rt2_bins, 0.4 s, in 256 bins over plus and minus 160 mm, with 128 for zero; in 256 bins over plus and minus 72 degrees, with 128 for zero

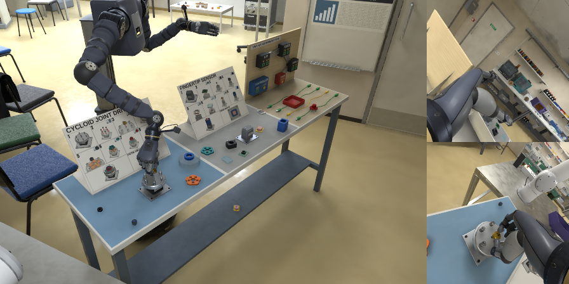R 312 -644 94, 1 0 -100, -17 -99 0, 8, tips 17 30 107, 18 61 107, 7 44 65, -10 42 58, -22 42 52. L 460 166 465, 35 -93 -7, -94 -35 -6, 96, tips 15 12 123, 21 -106 124, 4 -106 125, -13 -107 122, -28 -104 102. Base. Camera 636 -1690 963, -6 83 -56, 100 8 1

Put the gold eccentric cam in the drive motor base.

0 126 125 125 128 129 125 239 128 127 129 129 129 129 128 128 130 128 128 130 129 127 130 128 128 128 128 128 128 0 128 128 128 128 128 128 128 128 128 128 128 128 128 128 128 128 128 128
